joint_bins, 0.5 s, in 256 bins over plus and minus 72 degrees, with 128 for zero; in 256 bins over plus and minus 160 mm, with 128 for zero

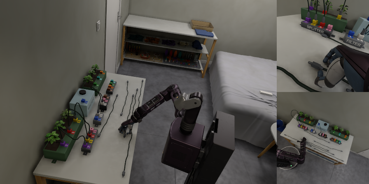R joints 88 71 -121 118 61 -17 54, 424 -173 4, -12 44 -89, 96 28 0, 14, tips 14 20 91, 14 58 91, 5 36 62, -9 34 56, -18 33 50. Torso joints 578. Base. Camera 77 785 1075, 24 -79 -57, -92 -37 12

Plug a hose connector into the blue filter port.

126 128 129 127 126 129 129 25 128 132 128 128 124 128 128 128 128 128 128 128 128 128 128 128 128 128 128
